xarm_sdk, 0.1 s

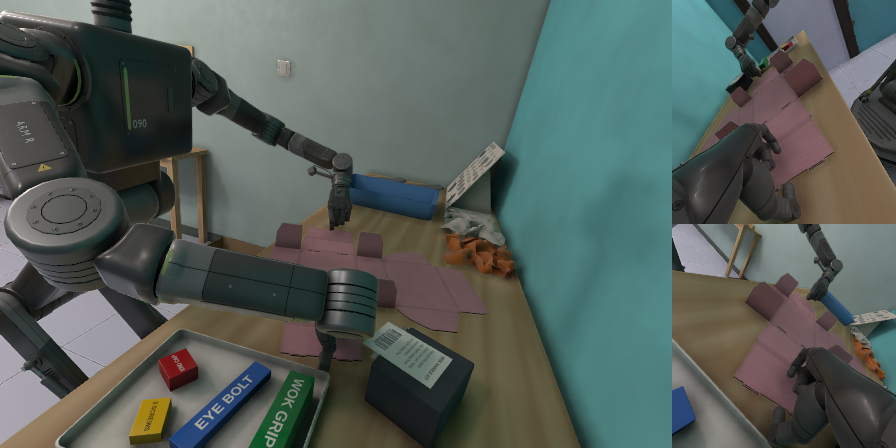R 528 -175 10, -2 10 -99, -20 97 11, 28, tips 16 17 107, 16 77 107, 6 44 74, -10 40 66, -21 39 60. L 420 345 11, 2 -10 -99, -20 97 -11, 28, tips 16 -17 107, 16 -77 107, 6 -43 75, -10 -40 66, -22 -39 59. Base. Camera 595 -620 423, -15 92 -37, 97 21 12
right.set_servo_cartesian([528.4, -174.7, 10.2, 174.0, 0.0, -168.6])
right.set_gripper_position(250)
right.move_thumb(16.4, 17.0, 106.6)
right.move_index(16.2, 76.8, 107.3)
right.move_middle(6.4, 43.6, 74.1)
right.move_ring(-9.7, 40.1, 66.1)
right.move_little(-21.4, 39.2, 59.9)
left.set_servo_cartesian([420.3, 344.6, 11.0, -173.9, 0.0, -168.3])
left.set_gripper_position(247)
left.move_thumb(16.0, -17.2, 106.7)
left.move_index(16.2, -76.7, 107.4)
left.move_middle(6.0, -43.4, 74.7)
left.move_ring(-9.7, -40.2, 66.4)
left.move_little(-21.5, -38.7, 59.3)
base.move(0.0, 0.0, 0.0)

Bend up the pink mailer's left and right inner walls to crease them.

right.set_servo_cartesian([527.7, -173.4, 1.4, 174.0, 0.0, -168.0])
right.set_gripper_position(252)
right.move_thumb(16.5, 16.6, 106.6)
right.move_index(16.2, 76.9, 107.4)
right.move_middle(6.3, 44.1, 74.4)
right.move_ring(-9.7, 40.1, 66.6)
right.move_little(-21.2, 39.2, 60.4)
left.set_servo_cartesian([419.0, 342.6, 2.4, -174.0, 0.0, -168.2])
left.move_thumb(16.0, -17.2, 106.8)
left.move_index(16.2, -76.9, 107.4)
left.move_middle(6.0, -43.5, 74.8)
left.move_ring(-9.7, -40.2, 66.5)
left.move_little(-21.4, -38.7, 59.1)
base.move(-0.1, 0.1, 0.0)
